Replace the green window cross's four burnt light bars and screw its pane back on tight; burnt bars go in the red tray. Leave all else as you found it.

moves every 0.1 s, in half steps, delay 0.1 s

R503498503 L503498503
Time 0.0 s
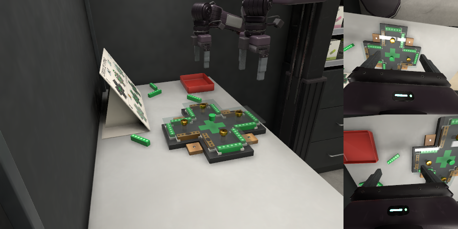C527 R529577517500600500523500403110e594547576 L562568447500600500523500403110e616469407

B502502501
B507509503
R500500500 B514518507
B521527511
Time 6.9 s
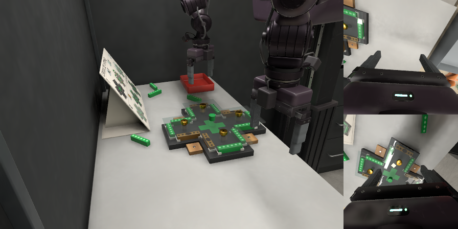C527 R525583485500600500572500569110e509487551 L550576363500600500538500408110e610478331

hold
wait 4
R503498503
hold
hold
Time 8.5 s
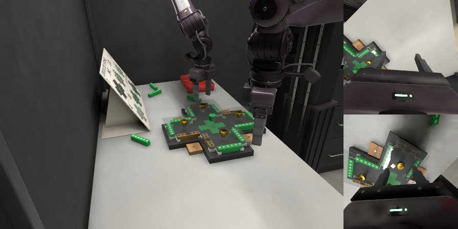C527 R525604480500600501572499569057e505496542 L547581376501600500449500414074e597477333

R504534501 L493518550500596500468
R501520501 L490516550501596501500
R500512500 L490516550501594501500
R501510501 L491518549500594500500e439500529
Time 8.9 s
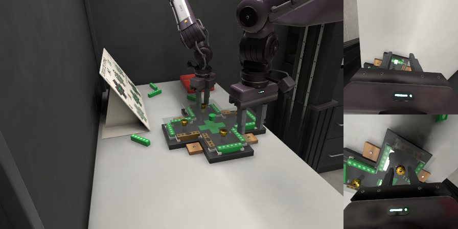C527 R526611480500600500573500569038e505501540 L545585387500600500405500470040e587479337

R501508501 L491518549500596500500e439496532
R501504501 L490516550501596501500e442496534
L492516551501596501500
L491516549499596501500e452518532
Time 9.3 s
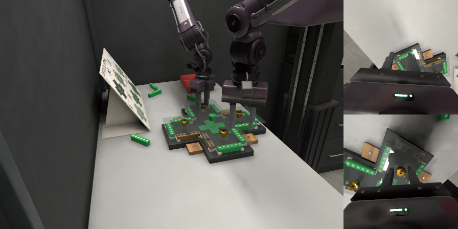C527 R526612480500600500573500569038e505502540 L543589398501600500409500542038e574479343

L493516547499596501500e459522531
L493518550501596501500e455510538
L491518549501596501500e452500545
L491516549500594500500
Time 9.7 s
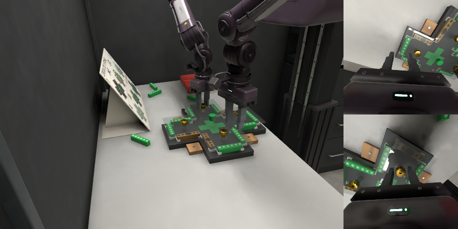C527 R526612480500600500573500569038e505502540 L540594409500600500461500592038e564482351

L491516549500594500500
L493516550500596500500e465516542
L493518547500596500500e468518541
L493530544501590501500
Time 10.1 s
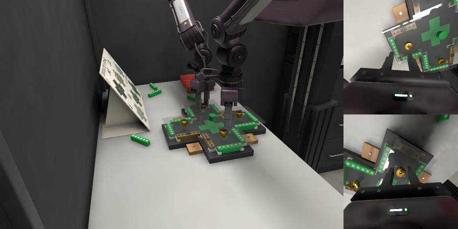C527 R526612480500600500573500569038e505502540 L538598420500600499532500595038e554483362

L494542540501580501500e477532538
L497548524500548500500e488544522
L502548507500516500500e496542513
L503534500
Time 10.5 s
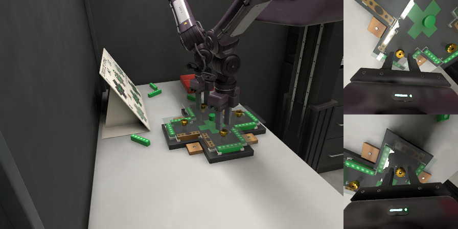C527 R526612481500600500573500569038e505502540 L536607427500600500572500570038e549489371

L504518498
L503512500
L503510500
L501506499
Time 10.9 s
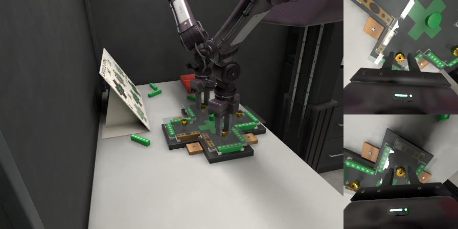C527 R526612480500600500573500569038e505502540 L537612427500600500572500569038e549493372

hold
hold
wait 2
L504498498
R503498497 L505498497
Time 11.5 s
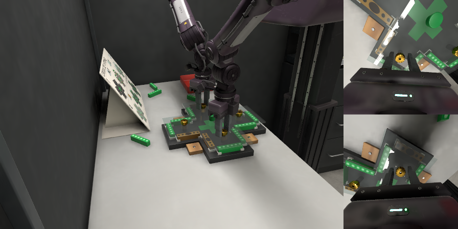C527 R526612480500600500573500569038e505502540 L537612427500600500572500570038e549494372

hold
hold
hold
R489500501500490500500 L489498498500492500500
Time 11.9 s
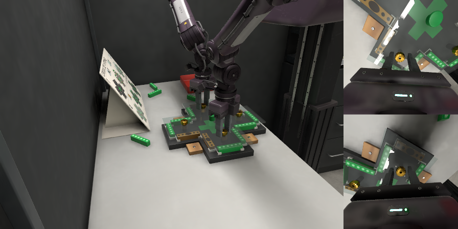C527 R526612480500600500573500569038e505502539 L537612427500600500572500570038e549494372

R474500499500482500500e494486495 L473498497500484500500
R471498496500480500500 L473498494500480500500
R472498489500478500500 L474498490501478501500
R473496476499478501500 L473498476500478503500e513510479
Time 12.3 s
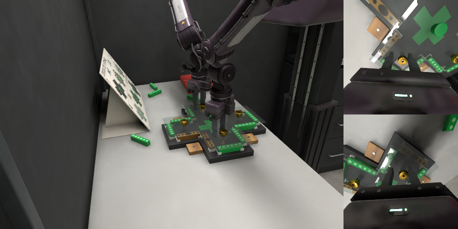C527 R522613481501600501563499577040e504500539 L533612427501600500563499577039e549495372

R475496462499480501500 L477500463499478501500e521520471
R492498455499480501500 L493500454499480499500
R509498460499480501500 L510500458500480500500
R528496469499480499500 L529500470497480500500
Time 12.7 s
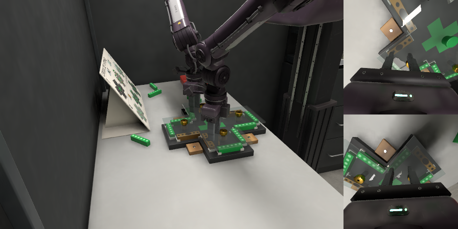C527 R517613475500600501550500587038e502500533 L528612421500600501549499587038e553497366

R541496481500480500500 L541500481497480500500
R545496489500480500500 L548500489499480499500
R541498493500480500500 L545500495501480499500
R539498505501478499500 L540500506501480499500
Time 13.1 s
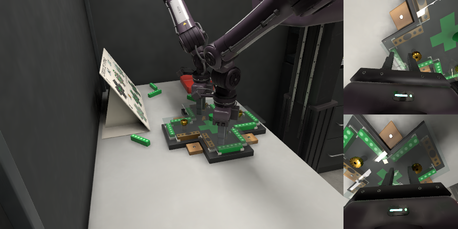C527 R524612469499600500536500593038e501501528 L535612415499600500535501594037e557498361

R535500515501478499500 L533500517500482500500
R527500530501480499500 L527500530501482499500
R516500539501480499500 L518500537501480499500
R502500534500480500500 L503498535500478500500
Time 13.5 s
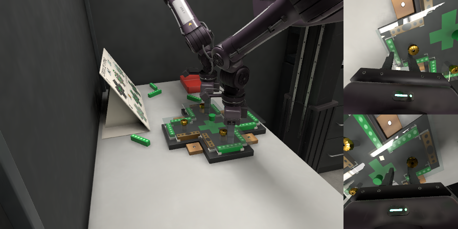C527 R530612472500600500520500598038e501501527 L541612418500600500520500598037e559500359

R489500530500480500500e509496532 L492500530500478500500
R476500518501478501500e507500528 L477500520500478500500
R465500509500478503500e502492513 L465500509500478500500
R460500497499480501500 L462500498499478501500
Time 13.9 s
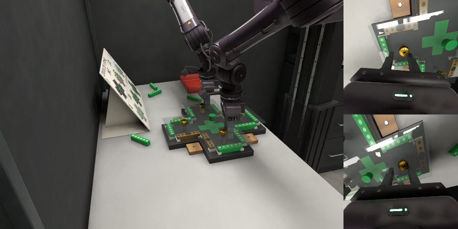C527 R529612478501600500504500600039e503501534 L540612424501600500504500600039e557503363

R467500489500478500500 L470500489499478501500
R479498481499478501500 L482500481500478503500
R490496472499480501500 L491498474500478503500
R504496463499480501500 L505498464500480500500
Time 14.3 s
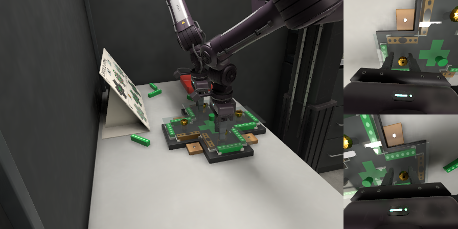C527 R522612477500600501489500599039e502498533 L533612423500600501488499599039e557504363

R515496460499478501500 L516498461499480499500
R528496469499478499500 L529498467499480499500
R533496481499480499500 L536500481499480499500
R540498498499480499500 L541500499499480499500
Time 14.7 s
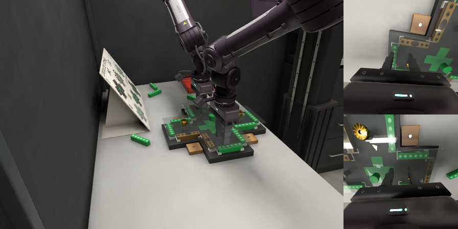C527 R524612470500600500472500596038e500499526 L535612415499600500471500596038e561504358

R540498512500480500500 L542500513499482499500
R541500520501480499500e503510503 L539500522501482499500
R537500525501480499500e508516515 L534498525501480499500
R524500530500480500500e508508521 L526498528500480500500
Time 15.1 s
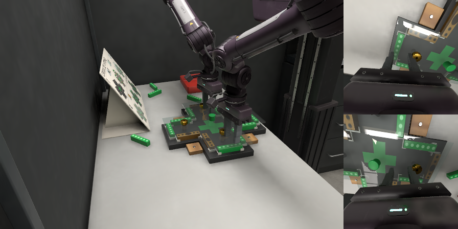C527 R532612471500600499458500591038e500500525 L543612417500600500457500590037e564506356

R512500535500480500500e508500524 L515498535500480500500
R499500537503480500500e508500536 L499500540500480500500
R484500536501480501500e514500542 L485500538500480500500
R473500527501480501500e509494532 L476500527501478501500
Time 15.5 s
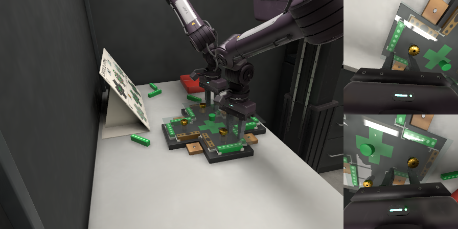C527 R535612477500600500444500583038e502502531 L546612423500600499444501583037e563509359

R470500513501480501500 L472500513501478501500
R467500495499480501500 L470500495501478501500
R469500478499480501500 L471500479499478501500
R476498467499478501500 L478500467499478501500
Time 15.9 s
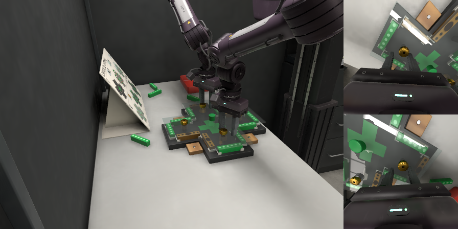C527 R529612480500600500432500573039e503500536 L540612427500600500431500573038e561511362

R487496470500478500500 L488498468500478500500
R501496472499478501500 L501498472500480500500
R514496472499478501500 L516498474499480501500
R527496476500480500500 L530500479499480499500
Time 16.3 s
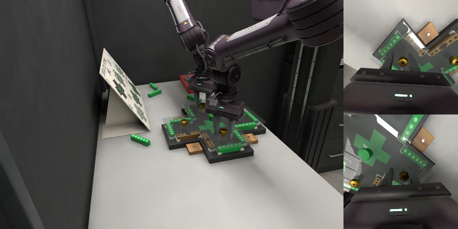C527 R525612475499600500421499561039e501499531 L536612421500600500421499561039e563511359

R537496482499480499500 L540500485499480499500
R541496496499480499500 L542500498500480500500e509500490
R533498508500480500500 L536498511501480499500e499496499
R527498524501478499500e503504508 L530498524501480499500e492502509
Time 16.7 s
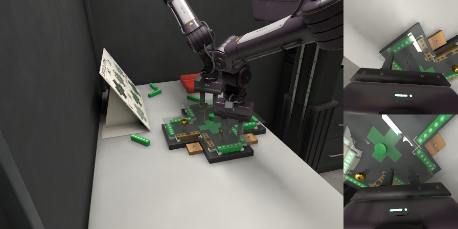C527 R532612471500600499412500548038e500501526 L543612417499600500412499547038e567511355

R520500534501480499500e509508532 L522498536501480499500
R515500543500480500500e513504539 L515498543501480499500
R508500545501480501500e514502542 L509500543500480500500
R496500537501480501500e515504546 L499500540500480500500
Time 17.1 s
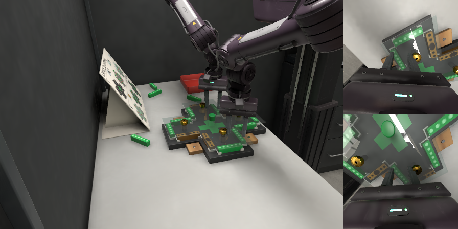C527 R536612477500600499405500533038e502502531 L547611423500600500405500532037e565513358

R483500531500480500500 L486500531500480500500
R472500523501480501500 L473500521500480500500
R462502512501480501500e507492522 L467500510500480500500
R462502498500480503500e507500519 L469500496500478500500
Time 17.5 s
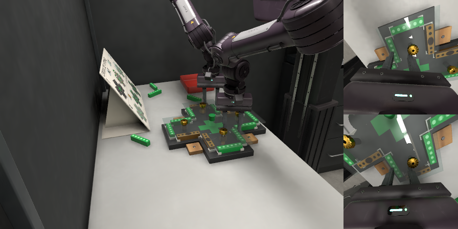C527 R534611484501600500401501517038e505501539 L544611430500600500402501518038e562516363

R469500486499480501500e503502505 L474500484499478501500
R477498472499480501500 L481500473499478501500
R485498468500480500500 L487498470501480501500
R492496482500488500500 L493498481501488501500
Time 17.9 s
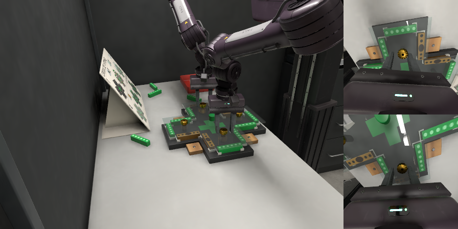C527 R527612481500600500400500502038e505501540 L538612427500600500400500501038e562516363

hold
hold
hold
hold
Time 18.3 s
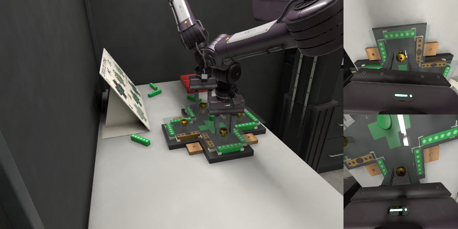C527 R526611480500600500400500499038e504501539 L537611425500600500400500498038e563515362

hold
R503500497501500501475 L503500497500500500476
hold
hold
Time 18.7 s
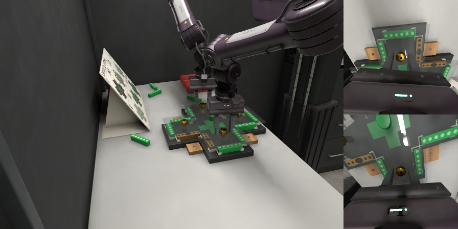C527 R526612480500600500400500499038e504501538 L537612425500600500400500498038e563515362

hold
L504498501
hold
R501498499500474500500 L504498501500476500500
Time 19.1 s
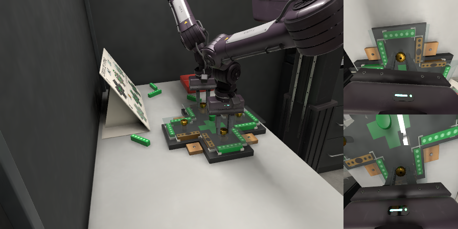C527 R526612480500600500400500499026e504501538 L537612425500600500400500498026e563515362

R501496499500430500500 L504496501500432500500
R503494500500402500500 L504494501500402500500e514520499
R503492500500394500500e496490496 L503492500500392500500e504504498
R503494500500416500500 L503494500500414500500e501498499
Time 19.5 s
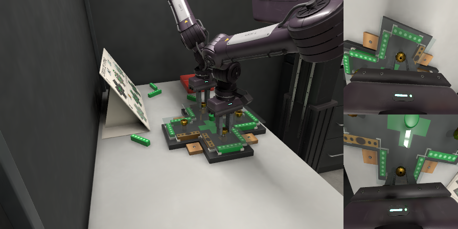C527 R526611480500600500416500446026e503499536 L537611426500600500416500446026e565518362

R503496500500460500500 L501496501500460500500
hold
L501500499
L501500499501500501500
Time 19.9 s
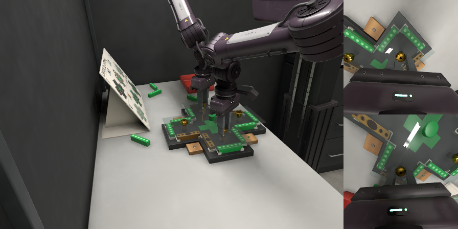C527 R526611480500600500434500425026e503498536 L537610426500600500434500425026e565518362

hold
L503498500
R499492501500504500500 L501492499500504500500e490486499
R493480502500510500500 L497480495500512500500e481468497
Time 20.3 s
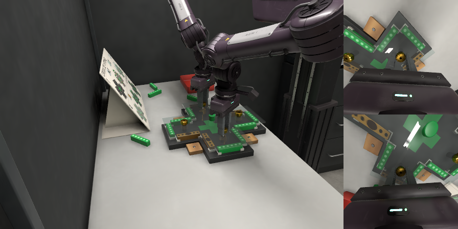C527 R526610480500600500433500425026e503498536 L537610426500600500434500425026e566518362

R478478504500530500500 L482478484500532500500e480460495
R457488509500560500500 L463486472500560500500e481460497
R441496515500580500500 L451494464500578500500e483464498
R437498516500586500500 L447498460500586500500e484466499
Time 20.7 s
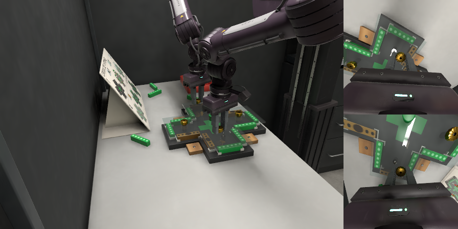C527 R519607481500600500413500451026e504496540 L531607421500600500413500451026e562511361

R437500516501588501500 L448500459500588500500e485468502
R436500515501588501500 L448500459500588503500e486474504
R436500515499588501500 L448500459500588503500e486476506
R438500515499588501500 L448500459500588500500
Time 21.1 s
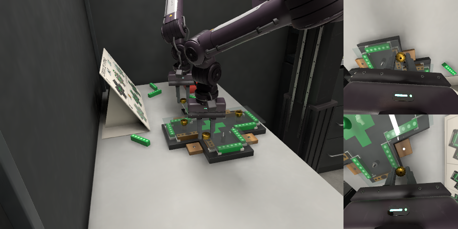C527 R504608485500600500401500516026e507496546 L519608413500600500401500515026e559504361

R443516513501580501500 L453514463500582500500
R452540511501566501500 L463540469500568500500
R471558506500544500500 L476558479499546501500
R489564501499518501500 L491566489500520503500
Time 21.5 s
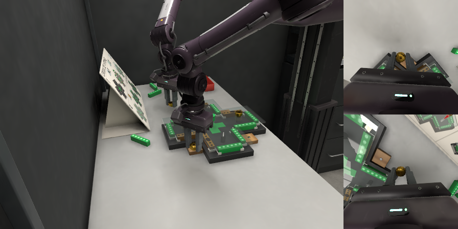C527 R492614488500600500425500566026e507499546 L509614405501600500424501565026e555501365

R500556500 L503558497
R504538501 L506538500
R504518498500500500512 L504520498500500500512
R503506500 L503506500
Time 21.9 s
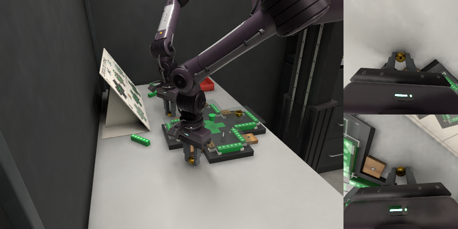C527 R491625488500600500428500569026e507505542 L508625405500600500428500569026e554508369

hold
hold
hold
hold
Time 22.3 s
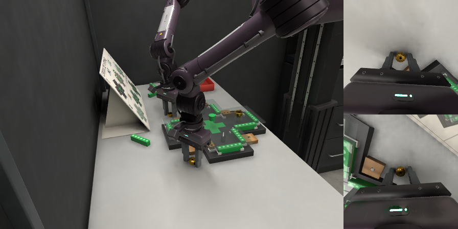C527 R491626488500600500428500569038e507506541 L508625405500600500428500569038e554508370

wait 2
L501472499
L501442499
L504422498500502500500
R504494498 L510418507500506500500e497446479
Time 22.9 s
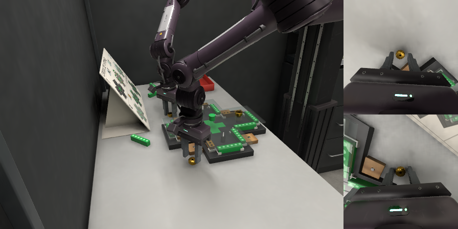C527 R491626488500600500428500569038e507506541 L508619405500600500428500569038e554505367

R504476498 L531432528500526500500e495452488
R500456500 L552454552500546500500
R500438500 L568476571500560500500
R504430498500504500500 L575492578500568500500
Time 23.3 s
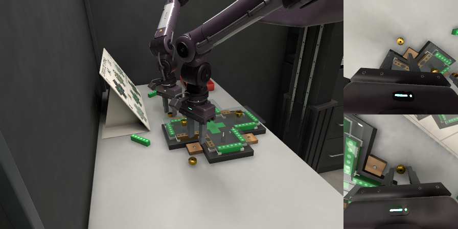C527 R491621488500600500428500569038e507503544 L514605411500600500442500581038e554495363

R508430485500516500500e496468507 L579500579500570500500
R511438470500532500500 L578500581500570500500
R518460449501556499500 L578500581500570500500
R525482433501574499500 L578500578500570500500
